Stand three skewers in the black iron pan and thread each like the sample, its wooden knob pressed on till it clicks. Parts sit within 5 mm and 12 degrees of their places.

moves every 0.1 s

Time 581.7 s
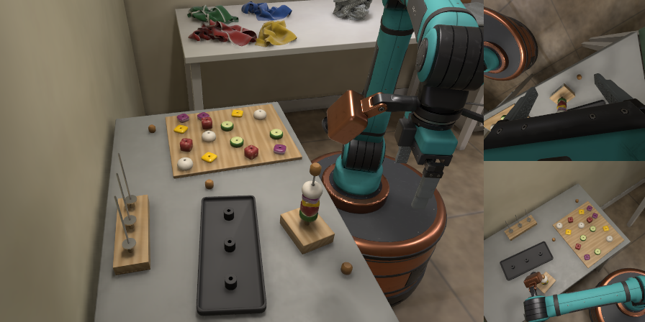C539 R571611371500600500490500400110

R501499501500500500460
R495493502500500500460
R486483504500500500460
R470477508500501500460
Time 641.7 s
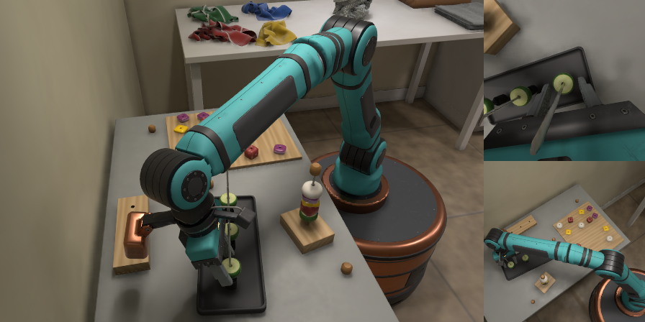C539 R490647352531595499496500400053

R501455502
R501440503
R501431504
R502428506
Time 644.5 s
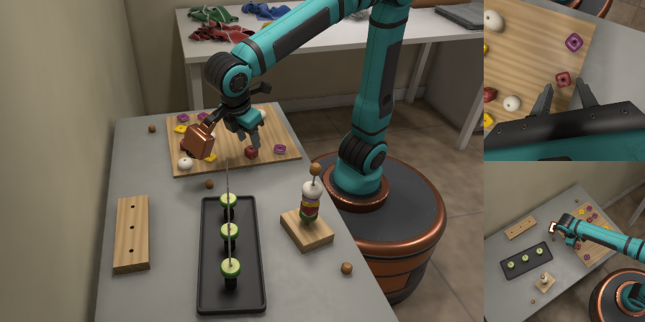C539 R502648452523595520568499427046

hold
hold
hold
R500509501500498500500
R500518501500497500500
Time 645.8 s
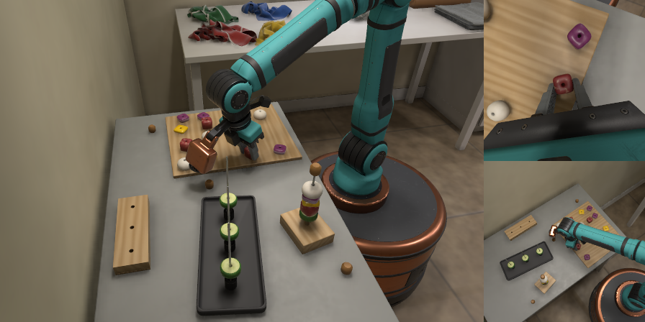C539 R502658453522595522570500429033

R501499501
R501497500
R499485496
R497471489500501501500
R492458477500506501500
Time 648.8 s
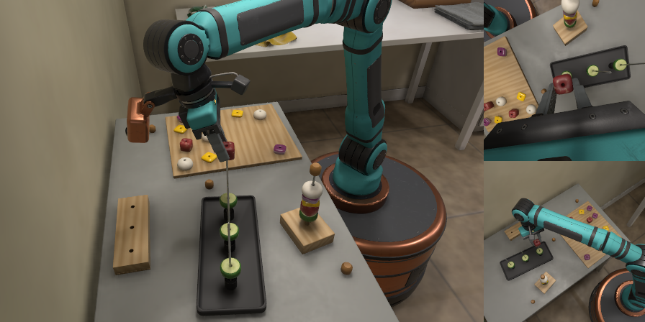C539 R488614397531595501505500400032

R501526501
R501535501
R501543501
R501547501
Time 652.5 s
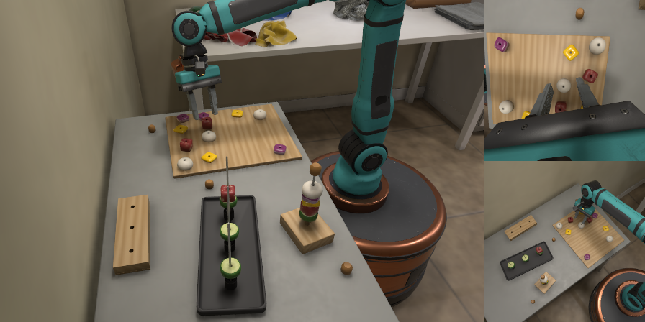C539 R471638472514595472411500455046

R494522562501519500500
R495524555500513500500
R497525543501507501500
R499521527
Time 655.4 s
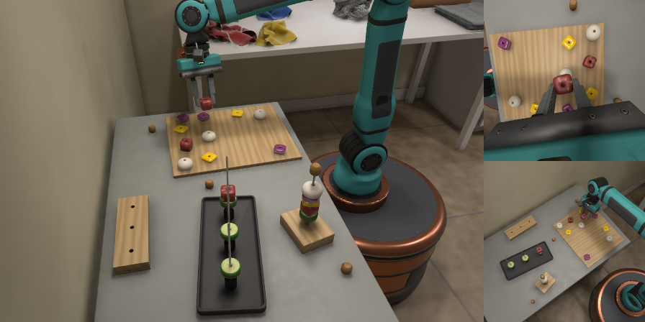C539 R471631475512595472409500460032

R509468444499478500500
R509472444499477500500
R509476445499476500500
R508479445499476499500
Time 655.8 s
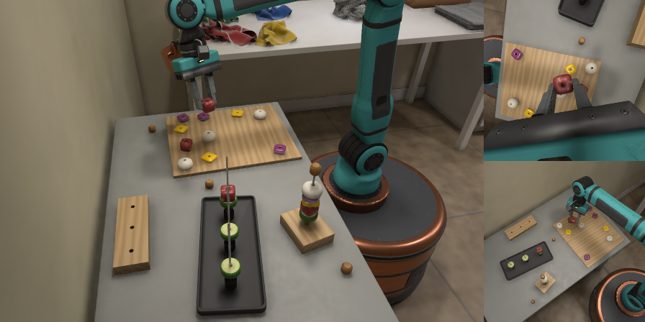C539 R474622456519595477423500436032

R508481446499477499500
R508483447499477499500
R508485447499477500500
R508485447499477500500
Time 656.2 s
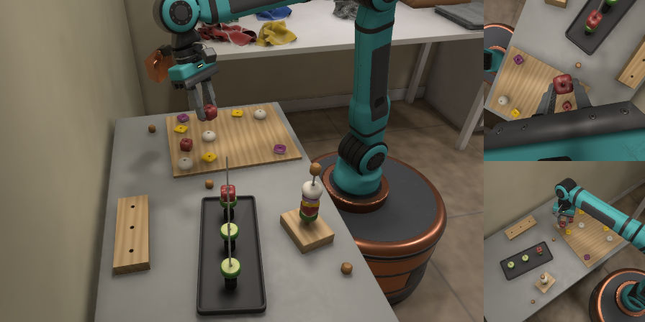C539 R477616437525595483443500418032

R508486447499477500500
R508486446500477500500
R508487445500477500500
R509487443499477500500
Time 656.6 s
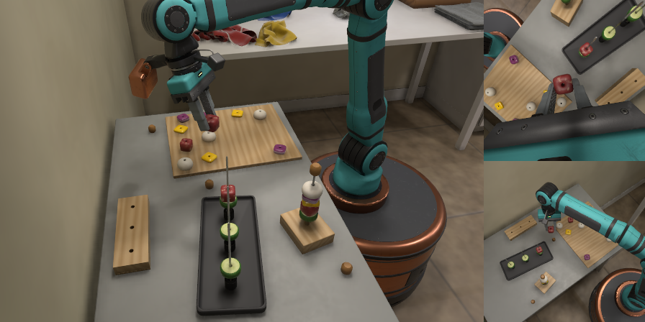C539 R479612419529595491467501406032

R509487441499478499500
R509487439499478499500
R508488436500479499500
R508490435500481500500
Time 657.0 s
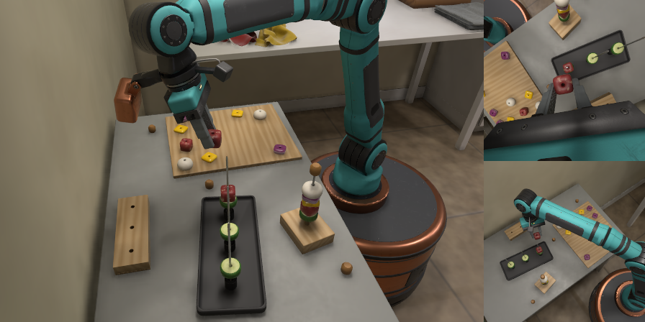C539 R481608398531595498493501400032

R508492435499485500500
R509496439499490500500
R507502450
R506507464
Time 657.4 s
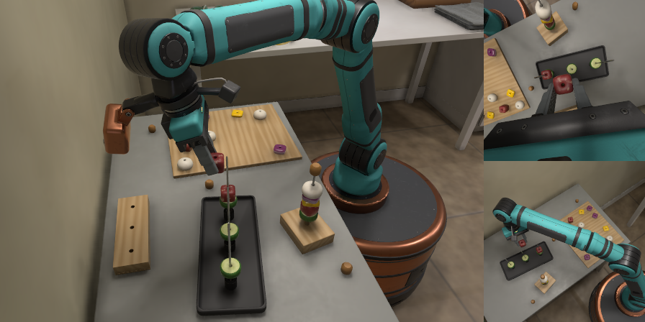C539 R484608378530595502504500400032

R504507480
R502503491
hold
R501498500500499500500
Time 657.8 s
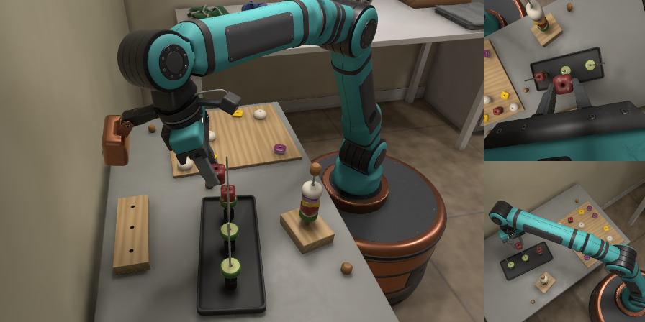C539 R484610374531595501504500400032

hold
hold
hold
R509501502
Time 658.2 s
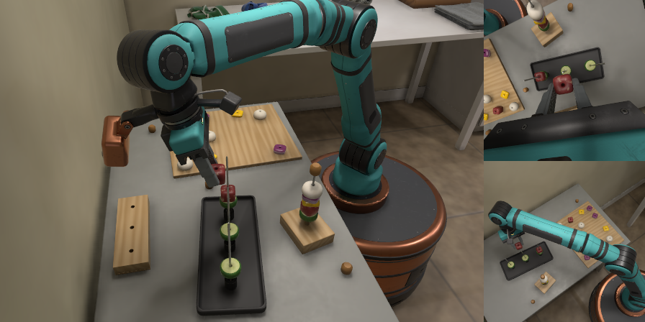C539 R484610374531595502505500400032

R515504502
R517507502
R513509501
R507512501
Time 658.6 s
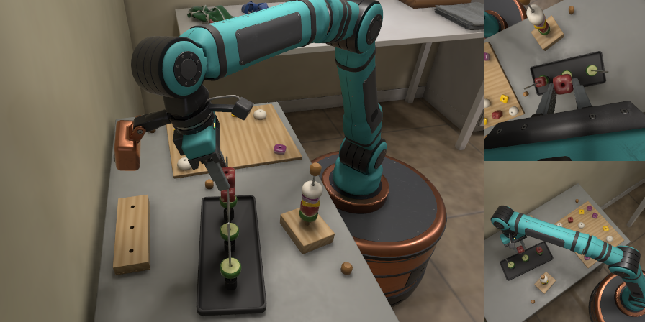C539 R489613374531595502505500400032

R503513501
R502518501
R501525501
R501535501
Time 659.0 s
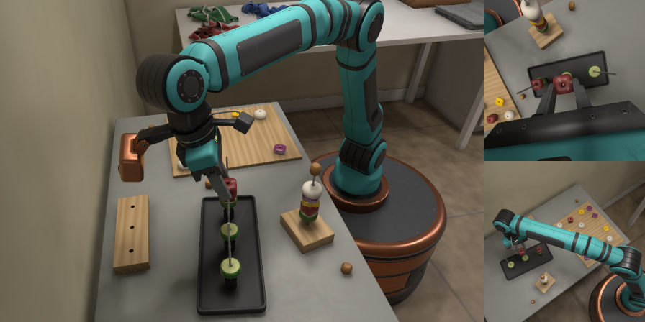C539 R489620374531595502505500400032

R501542501
R501547501
R501547501
R501542501
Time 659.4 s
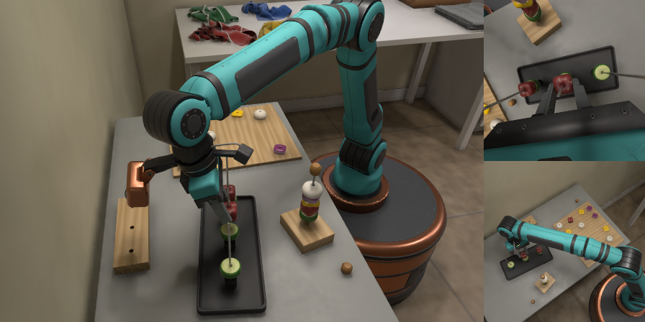C539 R489636374531595502505500400032

R501533501
R501520501
R501509501
hold
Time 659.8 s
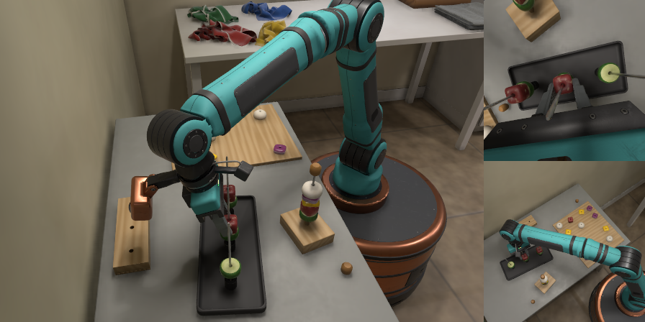C539 R489643374531595502505500400032

hold
hold
R501498501500500500514
R501498501500500500513
hold
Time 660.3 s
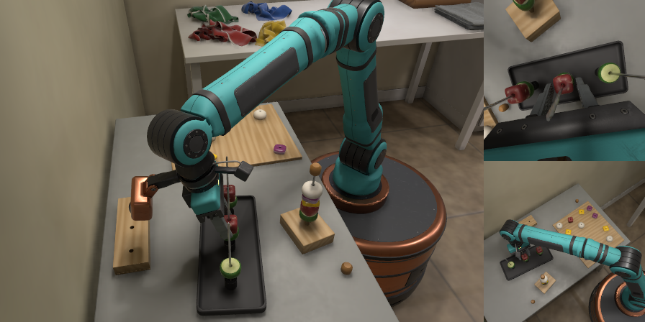C539 R489643374531595502505500400045

hold
R497491501
R490477502
R482466510500497500500
R476464524500490500500
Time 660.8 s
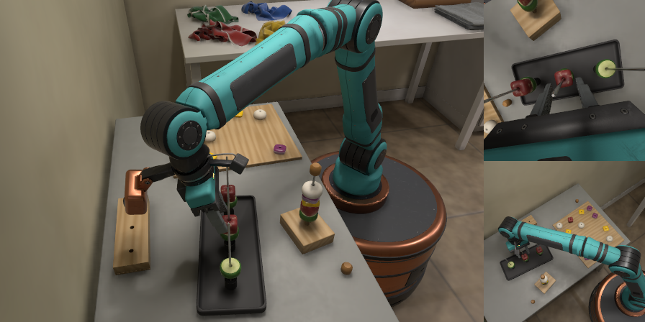C539 R486638375531595502506500400045

R475473538500483500500
R478486546500479500500
R483497548500477500500
R487504546500476500500
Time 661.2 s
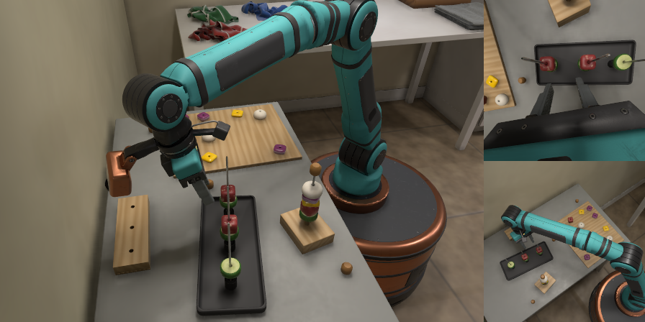C539 R478632388530595508527500404045

R489507545500475500500
R490508542500475500500
R490508542500476500505
R491507540500476501500
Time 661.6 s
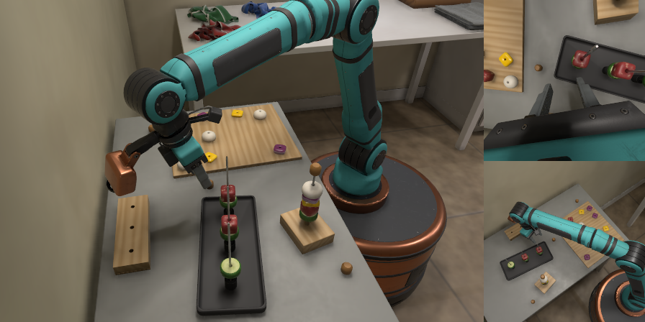C539 R474635403527595516554499416050

R491508539500476501497
R490508539501476501500
R490507539501476500500
R490507539501476500500
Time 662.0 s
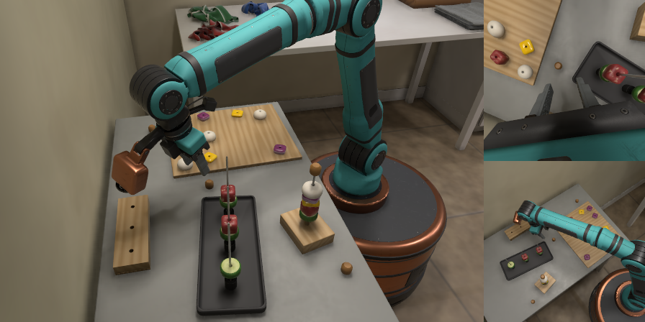C539 R470638416521595523575500434047

R490507539500475500500
R490507539500475501500
R490508540500476501500
R489508541500476501500
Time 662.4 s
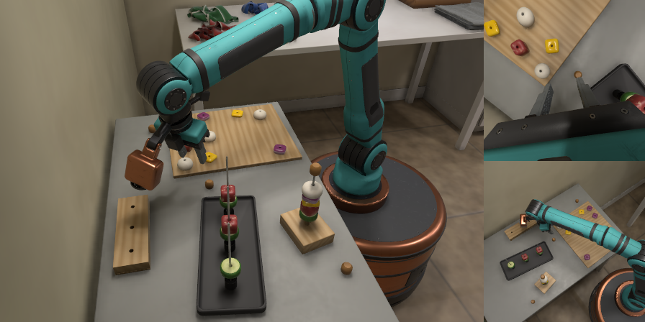C539 R467641429513595528591500459047

R488509544500476500500
R488509546500476500500
R487511549500477500500
R486511554500478501500
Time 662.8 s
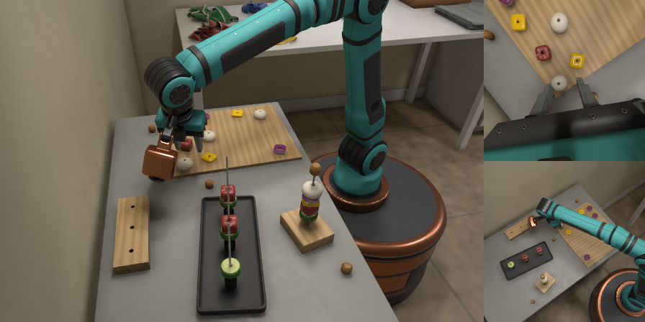C539 R462645444505595530599499485047

R486511553500483501500
R489509547
R492506534
R496503519501499500500
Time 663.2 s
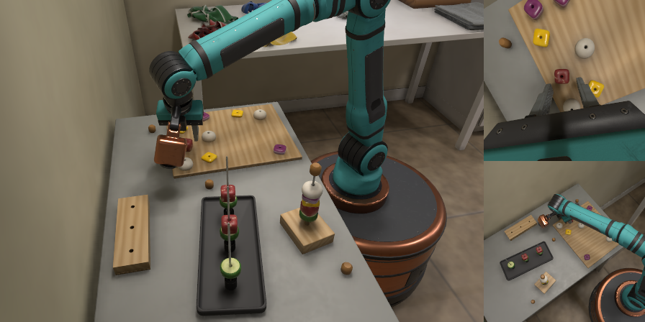C539 R458648460500595530600500500047

hold
hold
hold
R500503501500506500500
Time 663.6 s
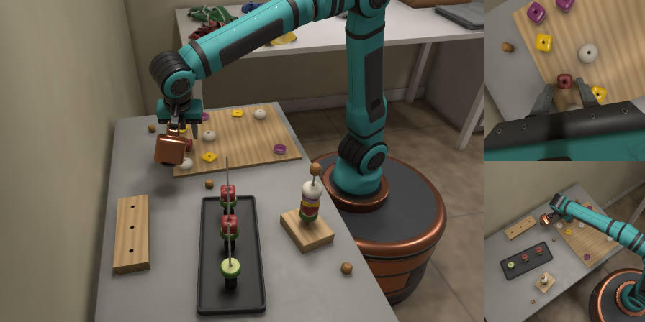C539 R457649461500595531600500500047

R499508500500512500500
R499513500500516500500
R500515500500516500500
R501517501500511500500
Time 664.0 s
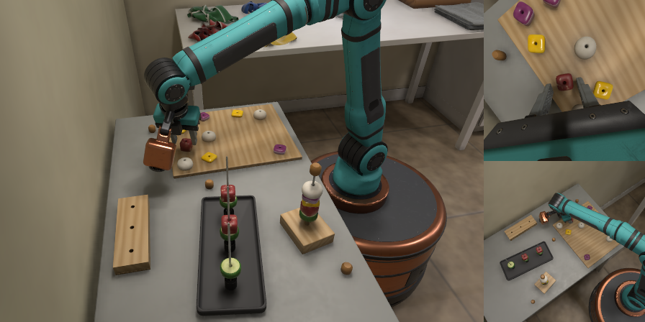C539 R457654461506595531599500483047

R502517501
R502513501
hold
hold
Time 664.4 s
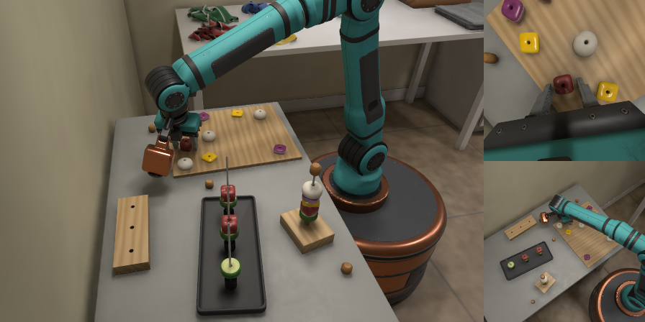C539 R457658461506595531598500480047

R501499500499500501479
hold
hold
R501498501500500500500
R501496501
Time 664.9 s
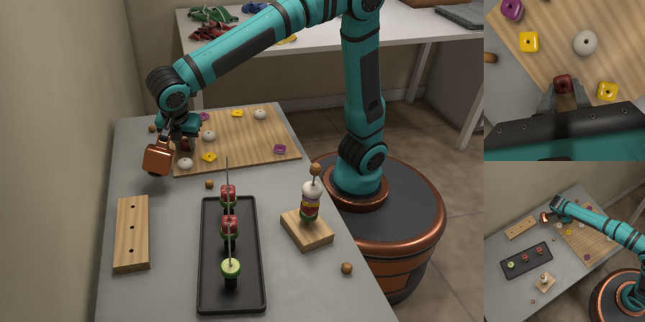C539 R457658461506595530598500480032

R502484497
R503471490
R507461476500503500500
R511458463500507500500
